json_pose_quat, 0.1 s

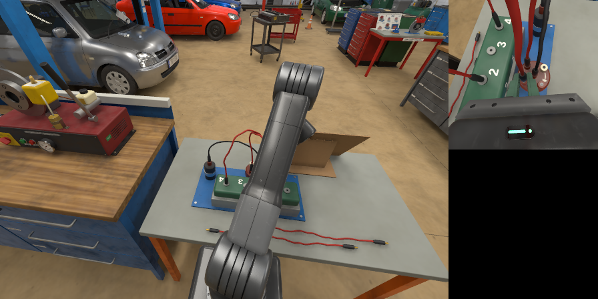R 566 -81 155, -17 62 -77, 97 26 0, 15. Base. Camera -84 11 802, 74 11 -67, 14 -99 0
{"arm": {"position": [0.566, -0.081, 0.155], "rotation": [0.271, -0.572, -0.746, -0.208], "gripper": 0.015}, "base": [0.000, 0.000, 0.000]}

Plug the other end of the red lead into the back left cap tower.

{"arm": {"position": [0.565, -0.081, 0.151], "gripper": 0.000}, "base": [0.000, 0.000, 0.001]}
